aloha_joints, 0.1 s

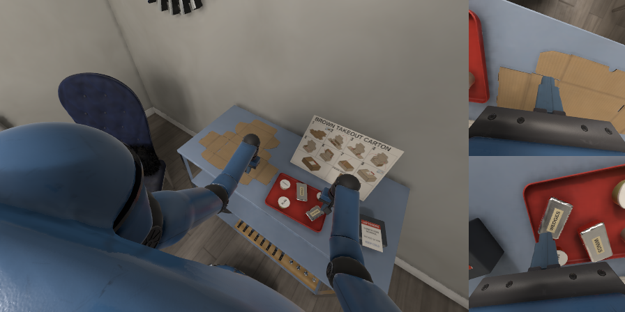R joints -8 28 62 0 -90 8, 595 -145 883, 0 1 -100, 0 100 1, 0. L joints 5 27 63 0 -90 -5, 595 254 884, 0 0 -100, 0 100 0, 0. Torso joints 782. Base. Head 31 52. Camera 92 34 1701, 53 32 -79, 52 -86 0
[0.080, 0.479, 1.097, 0.001, -1.578, -0.081, 0.00, -0.140, 0.488, 1.082, 0.003, -1.567, 0.138, 0.00, 0.782, 0.000, 0.000, 0.000, 0.545, 0.908]

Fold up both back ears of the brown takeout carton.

[0.081, 0.482, 1.091, 0.002, -1.576, -0.083, 0.00, -0.141, 0.490, 1.078, 0.002, -1.567, 0.139, 0.00, 0.782, 0.018, 0.038, -0.010, 0.545, 0.908]
